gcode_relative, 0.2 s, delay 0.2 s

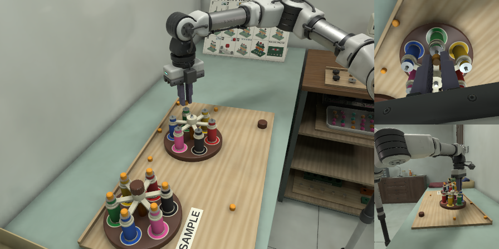R 763 85 133, 0 0 -100, -54 -84 0, 13. Base. Camera 406 742 576, 39 -71 -58, -89 -45 -5

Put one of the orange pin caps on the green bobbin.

G91 G1 X1.0 Y0.2 Z-7.4 A0.0 B0.0 C0.0 S0.0
